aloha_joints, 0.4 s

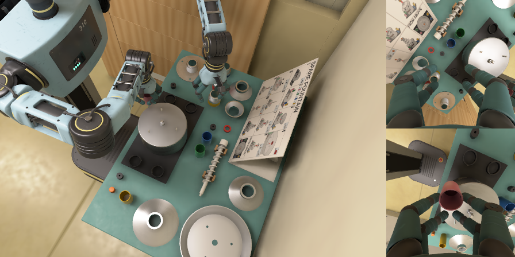R joints 98 7 -107 115 91 -73 85, 292 39 178, 0 -2 -100, 93 36 -1, 34, tips 19 -24 131, 19 26 131, -19 11 127, -19 -12 127. L joints 104 37 -106 93 -75 74 -87, 508 116 254, 2 -16 -99, -77 -64 9, 49, tips 19 33 130, 19 -32 131, -19 -32 131, -19 32 131. Torso joints 734. Base. Camera 670 -397 1143, -16 38 -91, 91 42 1
[1.814, 0.638, -1.856, 1.625, -1.304, 1.284, -1.514, 0.44, 0.019, 0.033, 0.130, 0.019, -0.032, 0.131, -0.019, -0.032, 0.131, -0.019, 0.032, 0.131, 1.715, 0.126, -1.873, 2.006, 1.590, -1.268, 1.486, 0.31, 0.019, -0.024, 0.131, 0.019, 0.026, 0.131, -0.019, 0.011, 0.127, -0.019, -0.012, 0.127, 0.734, 0.000, 0.000, 0.000]

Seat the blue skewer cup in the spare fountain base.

[1.599, 0.530, -1.871, 1.486, -1.414, 1.080, -1.886, 0.47, 0.019, 0.034, 0.131, 0.019, -0.034, 0.131, -0.019, -0.034, 0.131, -0.019, 0.034, 0.131, 1.540, -0.182, -1.923, 1.547, 1.545, -1.222, 1.686, 0.17, 0.019, -0.014, 0.129, 0.019, 0.011, 0.127, -0.019, 0.011, 0.127, -0.019, -0.011, 0.127, 0.735, 0.000, 0.000, 0.000]
